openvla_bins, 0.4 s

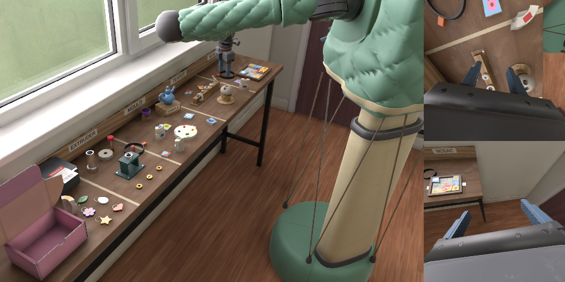R 636 -591 2112, -62 14 77, 53 -65 54, 110. L 64 -354 1952, -1 81 59, 50 52 -70, 55. Base. Camera 927, 4 -82 -57

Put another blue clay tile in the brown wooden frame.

128 128 128 128 128 128 255 89 162 70 126 164 157 128 128 128 128
